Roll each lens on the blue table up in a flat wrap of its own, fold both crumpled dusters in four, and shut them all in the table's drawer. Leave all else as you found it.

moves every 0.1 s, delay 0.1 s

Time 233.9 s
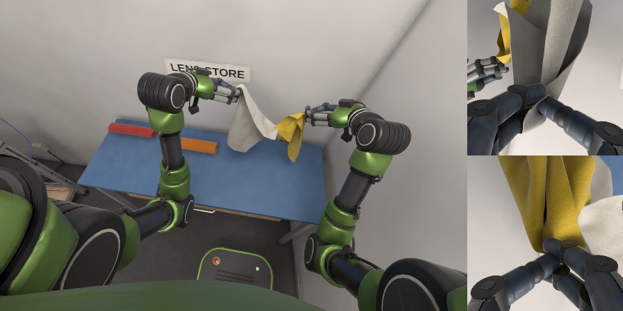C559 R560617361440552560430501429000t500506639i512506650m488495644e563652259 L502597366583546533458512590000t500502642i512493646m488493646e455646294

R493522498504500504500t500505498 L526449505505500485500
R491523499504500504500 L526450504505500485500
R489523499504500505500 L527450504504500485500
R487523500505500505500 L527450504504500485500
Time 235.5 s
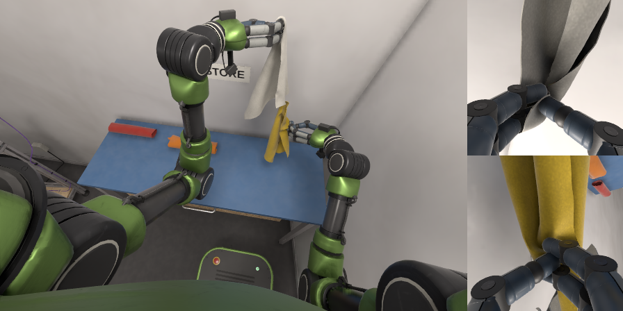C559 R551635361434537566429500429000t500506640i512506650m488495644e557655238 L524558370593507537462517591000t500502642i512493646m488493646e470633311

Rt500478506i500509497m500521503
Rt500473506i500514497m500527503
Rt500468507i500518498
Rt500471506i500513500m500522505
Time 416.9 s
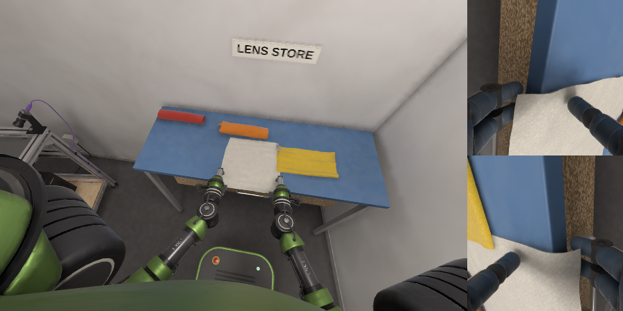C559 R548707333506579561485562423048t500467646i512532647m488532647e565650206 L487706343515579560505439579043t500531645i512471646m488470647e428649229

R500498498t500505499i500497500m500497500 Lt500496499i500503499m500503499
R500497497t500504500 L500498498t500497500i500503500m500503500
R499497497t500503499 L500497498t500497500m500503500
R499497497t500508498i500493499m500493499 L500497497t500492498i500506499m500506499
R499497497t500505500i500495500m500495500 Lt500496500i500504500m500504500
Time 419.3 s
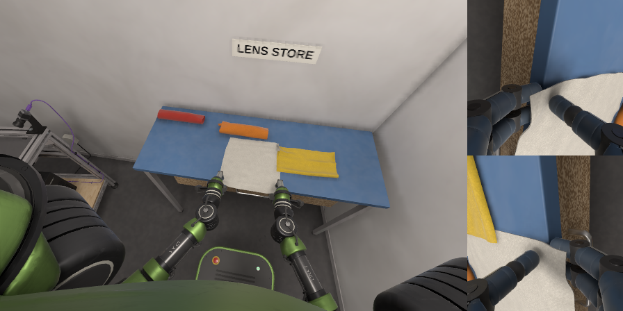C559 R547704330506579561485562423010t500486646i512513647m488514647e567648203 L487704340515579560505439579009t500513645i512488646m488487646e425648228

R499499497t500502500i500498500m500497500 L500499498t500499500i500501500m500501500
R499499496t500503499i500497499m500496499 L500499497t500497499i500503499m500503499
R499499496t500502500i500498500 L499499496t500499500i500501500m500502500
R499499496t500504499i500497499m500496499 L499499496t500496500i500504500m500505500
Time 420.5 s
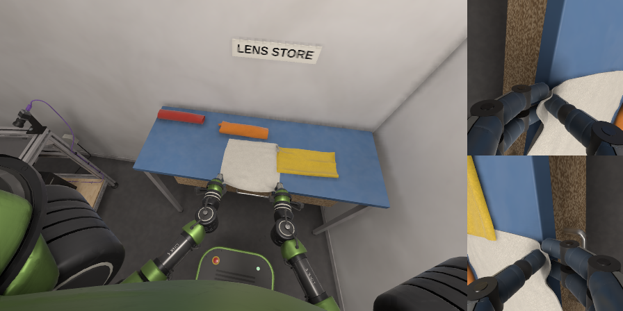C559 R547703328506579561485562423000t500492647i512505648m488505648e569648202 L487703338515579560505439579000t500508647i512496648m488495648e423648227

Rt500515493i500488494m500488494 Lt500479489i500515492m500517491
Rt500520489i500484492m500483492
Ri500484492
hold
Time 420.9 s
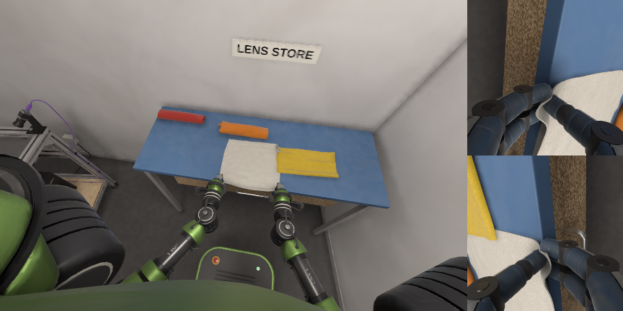C559 R547703328506579561485562423000t500494646i512504647m488503647e569648202 L487703338515579560505439579000t500506646i512497647m488496648e423648227

hold
R499499498499500500500 L499499498
R498498496 L498498496499500500500
R497497493498500500500 L497497494
R496496491497501500500 L496496492498499501500
R495496490 L495496491497499501500
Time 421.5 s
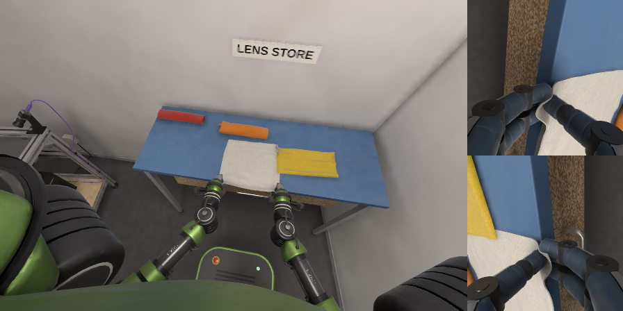C559 R546703327506579561485561422000t500494646i512504647m488503647e569647201 L486703337515579559505440580000t500506646i512497647m488496648e423647227

R494495490497501500500 L495496490497499501500
R494495490497501501500 L495495490496500501500
R494495490496501501500 L495495490
R495495490 L495495490497500500500
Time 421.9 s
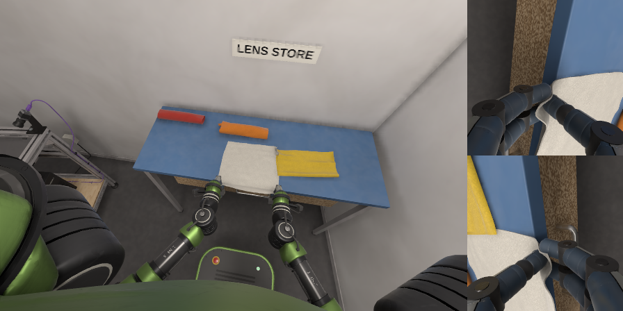C559 R544702324506581558484558420000t500494646i512504647m488503647e572647201 L485702334513581557505442581000t500506646i512497647m488496648e421646225

R495495490497501501500 L495495490497499500500
R495496489497501501500 L495496490496499501500
R494495490497501501500 L495495491
R495496492497501500500 L496496492497500501500
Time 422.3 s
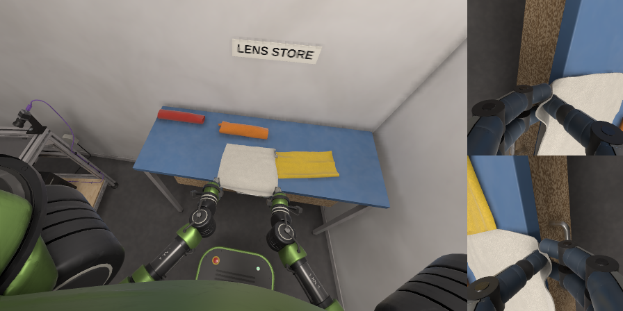C559 R543700321506583555482555419000t500494646i512503647m488503647e575646200 L483700331513583554505445583000t500506646i512497647m488496648e419645224

R496497494 L497497494
hold
R499499498499500500500
hold
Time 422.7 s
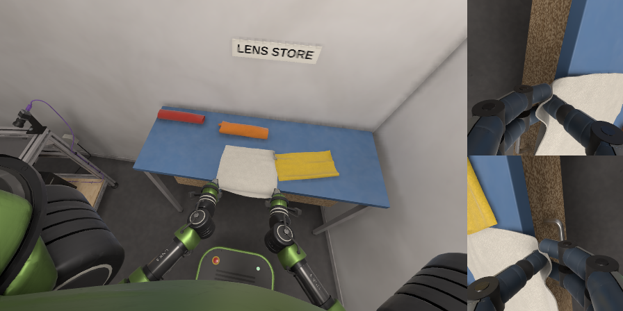C559 R542699319507584553482553417000t500494646i512503647m488503647e577646201 L482699329512585552505447585000t500506646i512497647m488496648e418644223

hold
hold
hold
R501496502498501501500 L500496502497499501500
R502492505495503502500 L500492505494498501500
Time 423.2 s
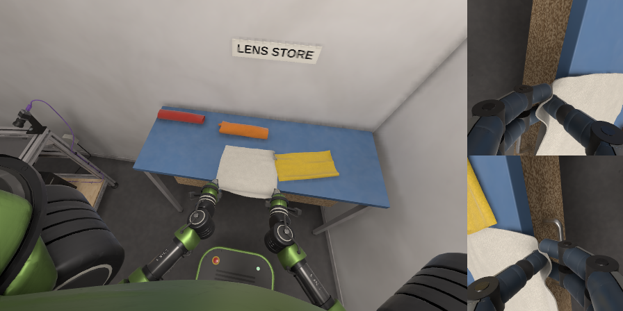C559 R542699318506585553482553417000t500494646i512503647m488503647e577646201 L482699329512585552506447585000t500506646i512497647m488496648e418644223

R503487510490504503500 L500486509490497502500
R503483514487505503500 L501482513487497503500
R504480517484506503500 L502480515484497503500
R504479519483506503500 L503480517483497503500
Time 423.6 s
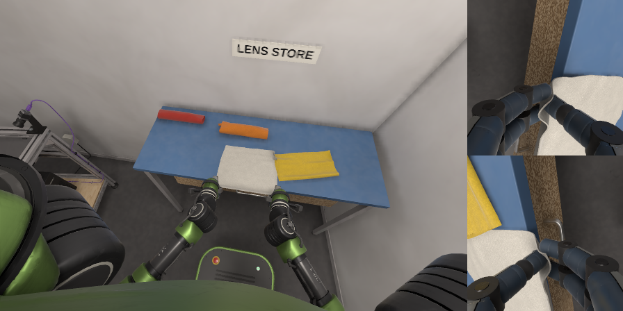C559 R542696321506589546477546414000t500494646i512503647m488503647e573647203 L482696331509589545504454589000t500506646i512497647m488496647e422646224

R504480520482505504500 L503480518482498503500
R504481521483504504500 L503481519483498503500
R504482522484503503500 L503482520484498503500
R504483523485503503500 L504483521485498503500
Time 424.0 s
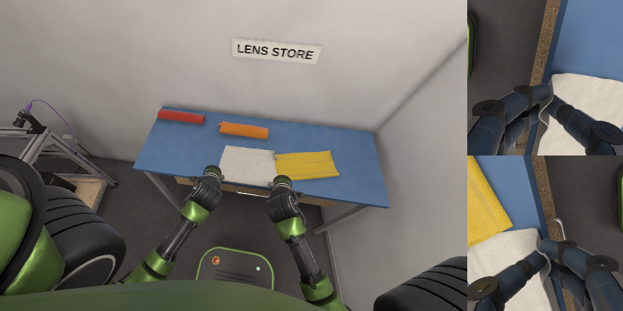C559 R543690326505596529471529409000t500494646i512503647m488503647e564652213 L483690336505596529502471596000t500506646i512498647m488496647e432651232

R504484523485503502500 L504484522485498503500
R505485524485502503500 L504485523485498503500
R505487524485502502500 L504486524485498502500
R505488525486502503500 L504488524485498502500
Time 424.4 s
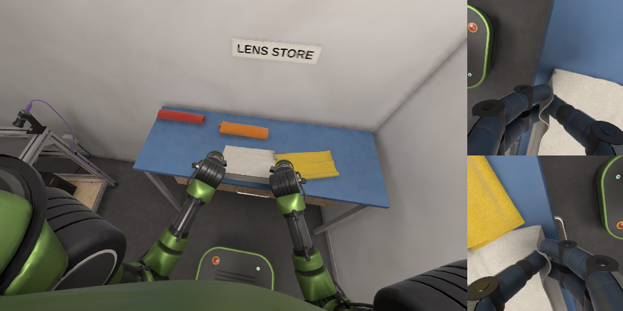C559 R544686333502599513467513406000t500494646i512503647m488503647e558655229 L484686343502599513501487599000t500506646i512498646m488496647e442655245

R505489525486502502500 L504489524486498502500
R505490526486502502500 L504490524486498503500
R505491526486502502500 L504491525487498503500
R506493526487503502500 L504493526487498503500
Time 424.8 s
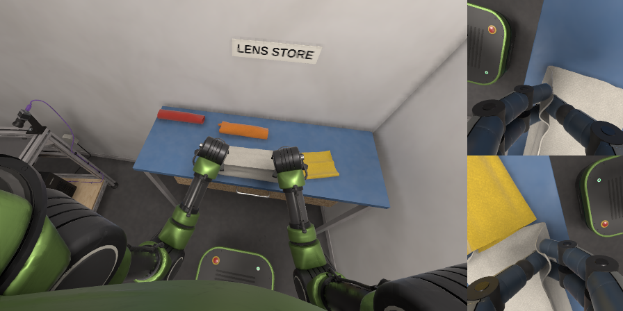C559 R546683340500600497465497406000t500494646i512503647m488503647e554655245 L485683349500600497499503600000t500506646i512498646m488496647e450655260

R506495526487503502500 L505495526487497502500
R506497526488503502500 L504497525487497502500
R506500527488502501500 L504500525488497503500
R506503526489502501500 L504503525489498503500
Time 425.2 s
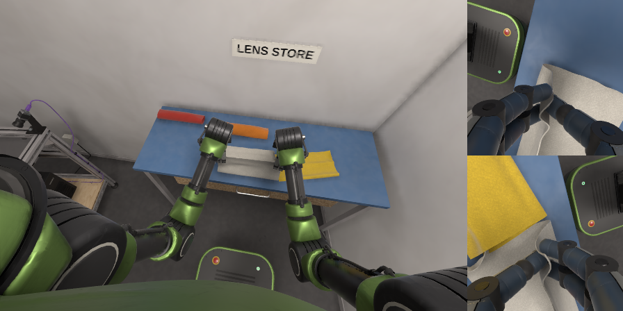C559 R547681348497599483463483409000t500494646i512503647m488503647e553652260 L487681357497599483496517599000t500506646i512498646m488496647e456653275

R506505526489502501500 L505505525489498503500
R506507525489503501500 L504507525490498503500
R505510525489502501500 L504509524490498502500
R505512524490502501500 L503512523490498502500
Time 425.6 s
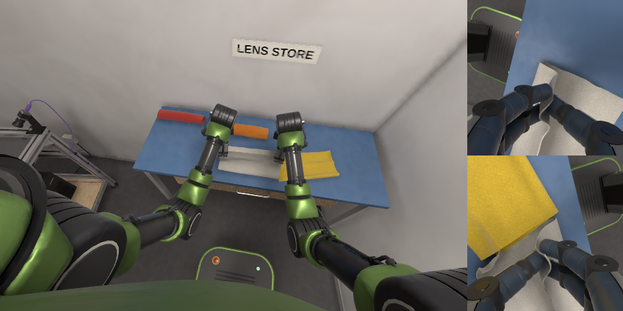C559 R549683357495595469461470413000t500494646i512503647m488503647e552646277 L488682366494595470493530595000t500506646i512498646m488496647e462647290

R504515522491502501500 L503515522491498502500
R504516519492502501500 L503516520492498502500
R503515515494502501500 L502515515494498502500
R503512510496501500500 L501512510496499501500
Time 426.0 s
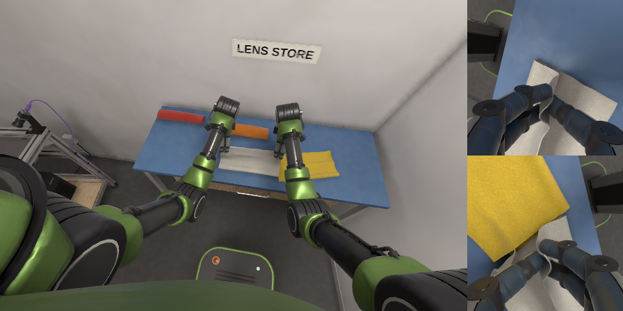C559 R550686363493592461460461417000t500494646i512503647m488503647e553641285 L489686371493592461491539592000t500506646i512498646m488496647e464643297

R502508506 L500508505
R501504502499500500500 L500504502
hold
hold
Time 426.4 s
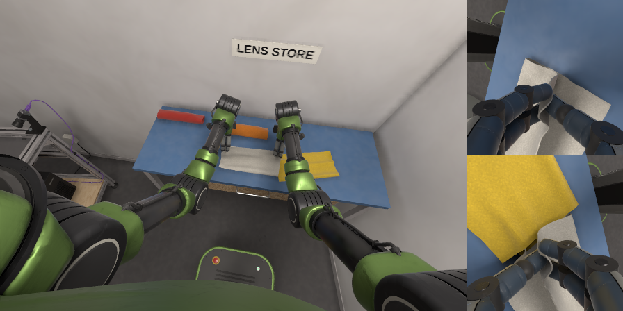C559 R551689366493590457460458419000t500494646i512503647m488503647e553638289 L490689374493590457490542590000t500506646i512498646m488496647e465640301

hold
L499500499500500501500
hold
hold
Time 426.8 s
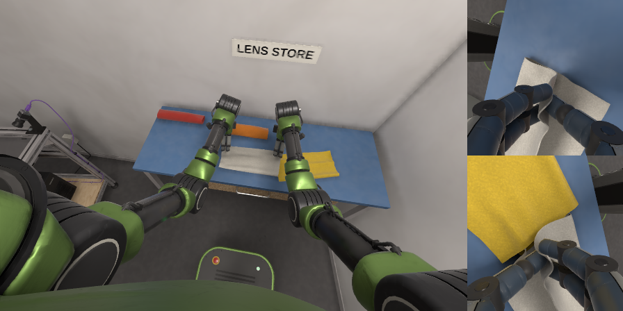C559 R551689366492590456460457419000t500494646i512503647m488503647e553638289 L490689374493590457490542590000t500506646i512498646m488496647e465640302

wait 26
R500502500 L499503501
R499503503 L499505503
R498506506 L499507506
R497508508 L499509508500500500500
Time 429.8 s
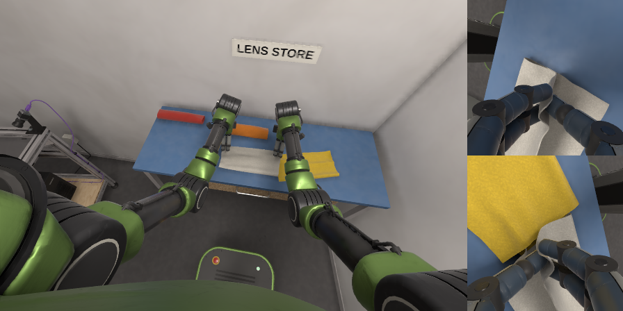C559 R550690366492590456460457419000t500494646i512502647m488503647e553638290 L490690375492590457490543590000t500506646i512498646m488496647e466640302

R497509509499500500500 L500511510499500500500
R498511510 L501512511
R499510510 L501512511
R501510511501500499500 L502511510
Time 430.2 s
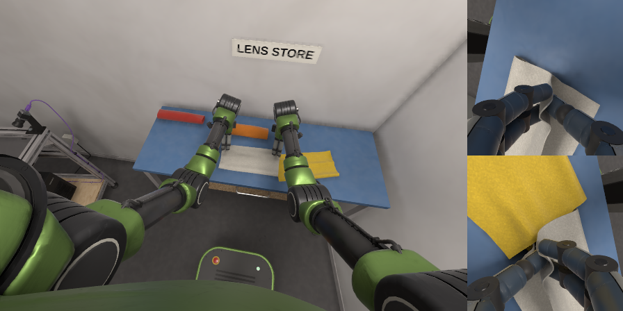C559 R550692369492589456460456419000t500494646i512502647m488503647e552635293 L490693378492589455490544589000t500506646i512498646m488496647e466638305

R502510510503500499500 L502511510501500500500
R503510510504500499500 L503511509502500500500
R505511508505501499500 L503511509503500499500
R507510507506501499500 L504511508504500499500
